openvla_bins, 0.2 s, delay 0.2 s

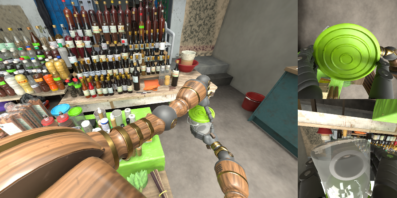R 363 193 808, -27 -57 78, -95 30 -11, 126, tips 0 -85 139, 23 59 147, 0 61 147, -23 63 147. L 345 95 751, 21 81 54, 37 45 -81, 126, tips 0 83 140, 23 -84 140, 0 -86 139, -23 -82 141. Camera 806, 0 -79 -61

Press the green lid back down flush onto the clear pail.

129 128 128 128 128 128 230 128 128 128 128 128 128 128 128 128 128 128 128 129 130 130 135 126 129 255 128 128 128 128 128 128 128 128 128 128 128 128
